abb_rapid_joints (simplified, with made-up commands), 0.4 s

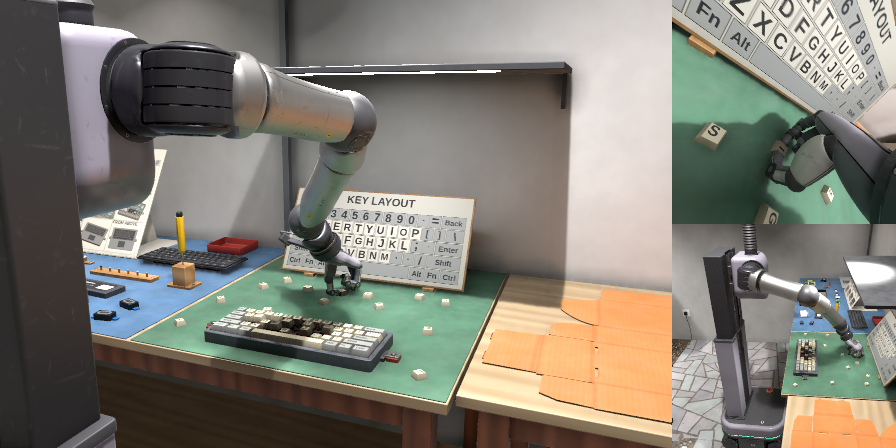R joints 84 22 48 73 49 51 -66, 584 -130 -1, 0 0 -100, 87 -49 0, 6, tips 15 25 90, 15 51 92, 6 37 56, -8 34 51. Torso joints 807. Base. Camera -497 -587 421, 89 39 -22, 40 -92 -1
MoveAbsJ [84.0,21.5,48.4,73.4,48.8,51.3,-66.3], v10, fine, tool0;
g_MoveTo 6.1;
Set_thumb [14.5,24.9,90.4];
Set_index [15.0,50.7,91.8];
Set_middle [5.8,36.6,56.1];
Set_ring [-8.2,33.8,50.7];
Set_torso [806.9];
Set_base [0.0,0.0,0.0];

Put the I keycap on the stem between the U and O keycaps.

MoveAbsJ [87.2,23.9,48.4,79.7,49.3,55.4,-63.5], v80, fine, tool0;
g_MoveTo 0.0;
Set_thumb [14.6,27.1,89.4];
Set_index [15.9,46.8,89.8];
Set_middle [5.8,36.6,55.9];
Set_ring [-8.2,34.6,50.1];
Set_base [0.0,0.2,0.0];
